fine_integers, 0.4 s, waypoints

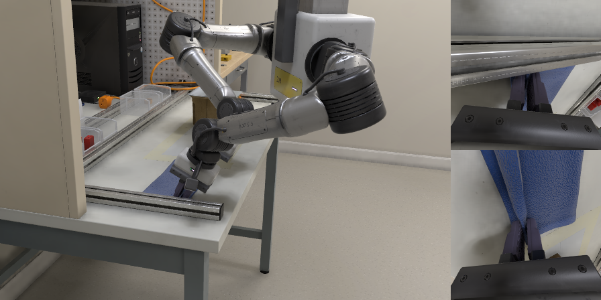R 360 129 25, 37 -22 -90, 77 -47 44, 9. L 458 298 24, 37 -23 -90, 77 -46 43, 8. Base. Camera 650 1328 521, -26 -90 -34, -96 26 3
36041,12917,2478,23840,13375,3101,893,45831,29822,2413,23783,13503,3014,823,0,0,0

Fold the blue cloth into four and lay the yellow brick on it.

35967,12976,2581,23815,13364,3113,2194,45792,29894,2532,23739,13482,3049,2191,5,-2,0
